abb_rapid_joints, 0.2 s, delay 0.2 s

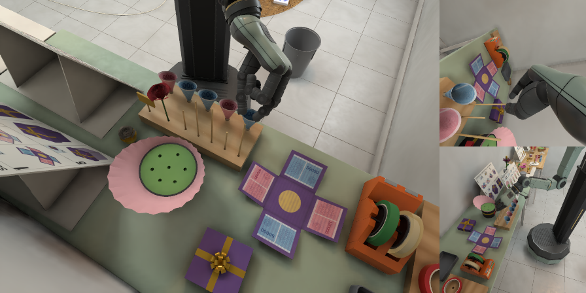R joints -20 4 104 7 -50 -55, 641 209 961, 61 -19 -77, 46 88 14, 4, tips 19 39 149, 21 73 150, 8 52 89, -13 48 80. Torso joints 750. Camera 944 165 1369, -46 -2 -89, -11 99 4
MoveAbsJ [-20.0,3.9,104.4,6.7,-50.2,-55.0], vmax, fine, tool0;
g_MoveTo 3.7;
Set_thumb [19.4,39.5,148.6];
Set_index [21.1,72.6,150.1];
Set_middle [8.2,52.0,89.0];
Set_ring [-13.4,48.5,79.6];
Set_torso [749.6];

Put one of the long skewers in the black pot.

MoveAbsJ [-25.9,5.9,99.4,-15.1,-48.5,-30.7], vmax, fine, tool0;
g_MoveTo 3.6;
Set_thumb [19.3,39.5,148.6];
Set_index [20.6,73.3,150.2];
Set_middle [8.1,52.1,88.5];
Set_ring [-13.4,48.5,78.8];
